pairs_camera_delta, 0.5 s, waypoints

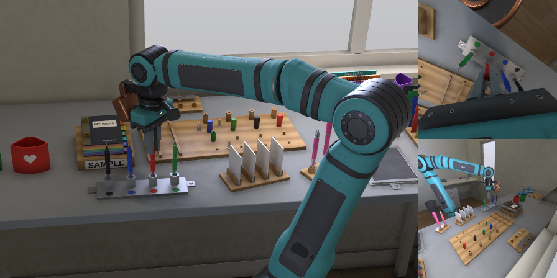R -139 22 1728, -3 85 52, -59 41 -70, 12. Camera 1047, 3 -85 -52

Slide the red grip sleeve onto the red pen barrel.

position x=+0 y=+9 z=+5 rotation rx=+0.0 ry=+0.0 rz=+0.1 grip=-12
